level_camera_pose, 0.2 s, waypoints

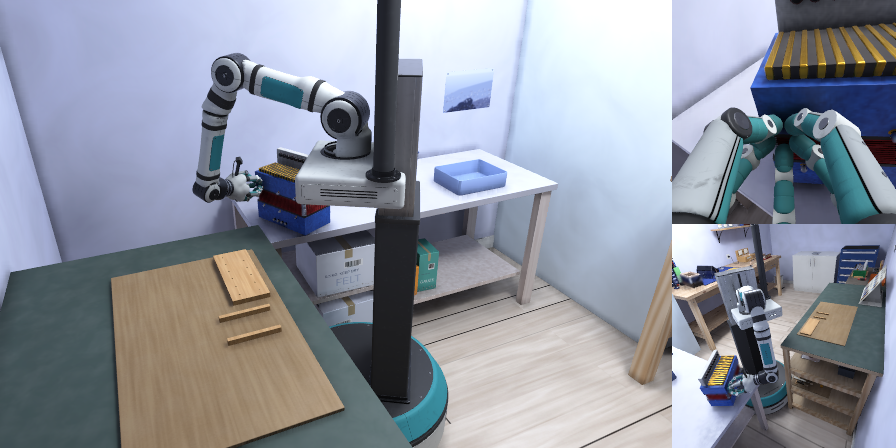R -303 700 1750, 52 27 81, 29 83 -47, 14, tips 0 -16 147, 15 -5 147, 8 11 145, -9 13 146, -15 -5 147. Base. Camera 1510, 0 44 90, 100 1 0
R424675688552527581529583453014t500500500i500500500m500500500r500500500l500500500 B500500500

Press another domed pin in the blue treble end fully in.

R424675688552527581529583453017m502503501
